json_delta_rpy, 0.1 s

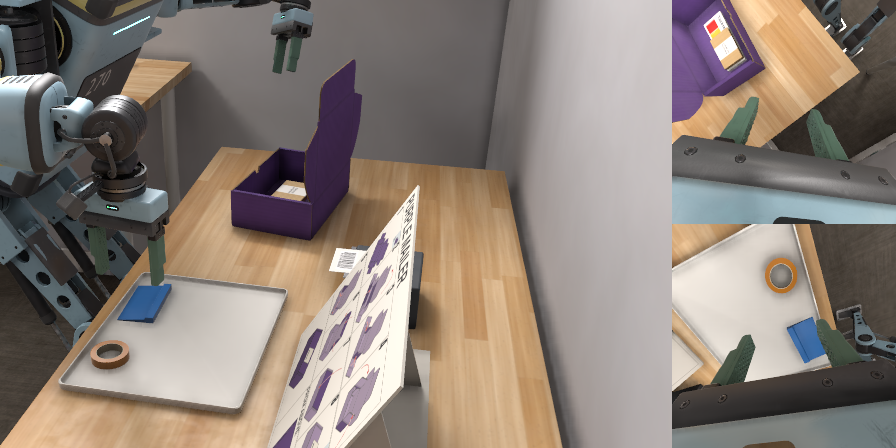R 395 -561 120, 1 0 -100, -99 13 0, 76. L 428 211 215, -6 -43 -90, -63 72 -30, 60. Base. Camera 815 -1403 656, -14 88 -45, 98 18 4

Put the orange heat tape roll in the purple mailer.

{"right": {"position": {"x": -4.3, "y": -13.8, "z": -1.1}}}
